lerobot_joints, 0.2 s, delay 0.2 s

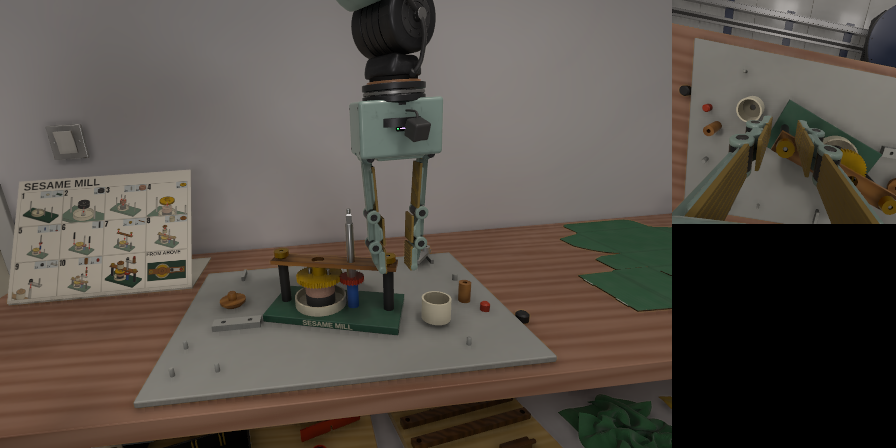R joints 61 39 100 0 41 117, 413 -684 141, 0 0 -100, -4 100 0, 38. Torso joints 160. Base. Camera -128 -547 372, 95 -7 -30, -10 -99 -6
{"j1.pos": 60.7, "j2.pos": 38.8, "j3.pos": 100.5, "j4.pos": -0.1, "j5.pos": 40.6, "j6.pos": 117.1, "grip.pos": 21, "t1.pos": 160.0, "forward.pos": 0.0, "left.pos": 0.0, "turn_left.pos": 0.0}

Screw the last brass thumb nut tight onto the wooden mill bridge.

{"j1.pos": 60.2, "j2.pos": 38.9, "j3.pos": 100.2, "j4.pos": -0.1, "j5.pos": 40.8, "j6.pos": 116.1, "grip.pos": 21, "t1.pos": 160.0, "forward.pos": 0.0, "left.pos": 0.1, "turn_left.pos": 0.0}
